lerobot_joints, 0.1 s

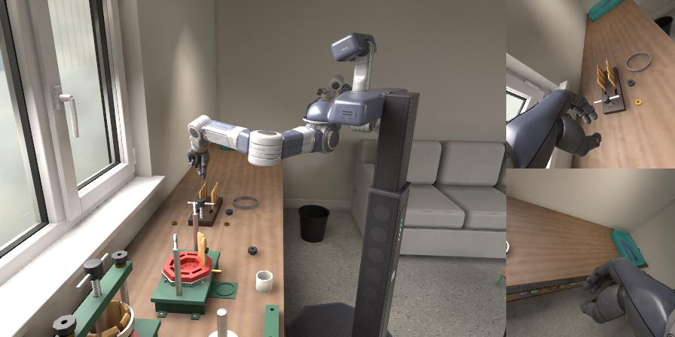R joints 85 82 -49 114 78 -100 30, 397 -377 404, 0 0 -100, 99 -17 0, 16, tips 15 31 124, 23 63 126, 6 62 126, -10 40 66, -22 39 59. L joints 81 94 -87 87 115 -61 -36, 486 373 297, 0 -2 -100, -80 60 -1, 22, tips 15 -28 124, 24 -66 126, 6 -65 125, -10 -40 66, -22 -40 59. Torso joints 613. Base. Camera -405 1281 735, 56 -77 -31, -81 -59 1
{"right_j1.pos": 84.9, "right_j2.pos": 82.2, "right_j3.pos": -49.0, "right_j4.pos": 114.1, "right_j5.pos": 77.6, "right_j6.pos": -99.6, "right_j7.pos": 29.8, "right_grip.pos": 17, "right_thumb_x.pos": 15.3, "right_thumb_y.pos": 31.4, "right_thumb_z.pos": 124.1, "right_index_x.pos": 23.3, "right_index_y.pos": 62.7, "right_index_z.pos": 125.8, "right_middle_x.pos": 6.4, "right_middle_y.pos": 62.4, "right_middle_z.pos": 125.7, "right_ring_x.pos": -9.8, "right_ring_y.pos": 40.0, "right_ring_z.pos": 66.1, "right_little_x.pos": -21.5, "right_little_y.pos": 39.3, "right_little_z.pos": 59.2, "left_j1.pos": 80.9, "left_j2.pos": 93.6, "left_j3.pos": -87.5, "left_j4.pos": 86.9, "left_j5.pos": 114.9, "left_j6.pos": -61.4, "left_j7.pos": -35.8, "left_grip.pos": 23, "left_thumb_x.pos": 14.6, "left_thumb_y.pos": -28.4, "left_thumb_z.pos": 124.2, "left_index_x.pos": 23.8, "left_index_y.pos": -65.6, "left_index_z.pos": 125.6, "left_middle_x.pos": 6.5, "left_middle_y.pos": -65.5, "left_middle_z.pos": 125.2, "left_ring_x.pos": -9.7, "left_ring_y.pos": -40.4, "left_ring_z.pos": 66.1, "left_little_x.pos": -21.7, "left_little_y.pos": -39.5, "left_little_z.pos": 59.0, "t1.pos": 613.0, "forward.pos": 0.0, "left.pos": 0.0, "turn_left.pos": 0.0}

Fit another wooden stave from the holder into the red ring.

{"right_j1.pos": 84.9, "right_j2.pos": 82.3, "right_j3.pos": -49.0, "right_j4.pos": 114.1, "right_j5.pos": 77.7, "right_j6.pos": -99.6, "right_j7.pos": 29.8, "right_grip.pos": 16, "right_thumb_x.pos": 15.4, "right_thumb_y.pos": 31.8, "right_thumb_z.pos": 124.1, "right_index_x.pos": 23.8, "right_index_y.pos": 62.1, "right_index_z.pos": 125.3, "right_middle_x.pos": 6.4, "right_middle_y.pos": 62.4, "right_middle_z.pos": 125.7, "right_ring_x.pos": -9.8, "right_ring_y.pos": 40.1, "right_ring_z.pos": 66.3, "right_little_x.pos": -20.9, "right_little_y.pos": 39.0, "right_little_z.pos": 59.5, "left_j1.pos": 74.9, "left_j2.pos": 96.4, "left_j3.pos": -91.9, "left_j4.pos": 89.5, "left_j5.pos": 107.0, "left_j6.pos": -52.0, "left_j7.pos": -17.5, "left_grip.pos": 23, "left_thumb_x.pos": 14.7, "left_thumb_y.pos": -27.7, "left_thumb_z.pos": 124.7, "left_index_x.pos": 23.8, "left_index_y.pos": -65.7, "left_index_z.pos": 125.7, "left_middle_x.pos": 6.4, "left_middle_y.pos": -65.0, "left_middle_z.pos": 125.0, "left_ring_x.pos": -9.7, "left_ring_y.pos": -40.4, "left_ring_z.pos": 66.5, "left_little_x.pos": -21.6, "left_little_y.pos": -39.5, "left_little_z.pos": 59.1, "t1.pos": 613.0, "forward.pos": 0.1, "left.pos": 0.0, "turn_left.pos": 0.0}
